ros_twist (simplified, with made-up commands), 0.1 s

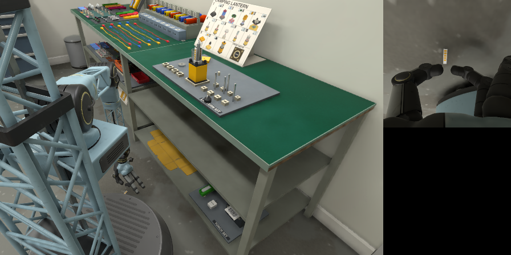R 456 210 77, -21 -6 -98, -8 -99 8, 15, tips 0 -20 158, 30 124 158, 0 18 160, -30 125 157. Camera -335 -523 1288, 75 27 -60, 36 -93 2

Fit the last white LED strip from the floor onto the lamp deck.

twist: {linear: {x: 0.000, y: 0.000, z: -0.035}, angular: {x: 0.02, y: -0.04, z: 0.00}}
gripper: {position: 0.015}
thumb: {thumb_x: 0.000, thumb_y: 0.000, thumb_z: 0.000}
index: {index_x: 0.000, index_y: 0.000, index_z: 0.000}
middle: {middle_x: 0.000, middle_y: 0.000, middle_z: 0.000}
ring: {ring_x: 0.000, ring_y: 0.000, ring_z: 0.000}
